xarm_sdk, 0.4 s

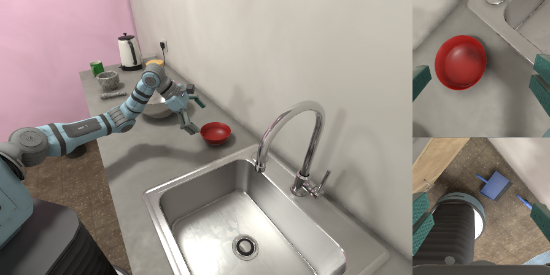R 553 -212 154, 0 0 -100, 0 -100 0, 120. L 448 550 321, 57 22 -79, 4 -97 -24, 120. Camera 681 -113 780, -24 75 -61, 96 28 -4
right.set_servo_cartesian([552.5, -212.1, 154.0, 180.0, 0.1, 0.0])
right.set_gripper_position(850)
left.set_servo_cartesian([447.5, 549.8, 320.7, -163.0, -34.3, -7.3])
left.set_gripper_position(847)

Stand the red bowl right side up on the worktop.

finish()
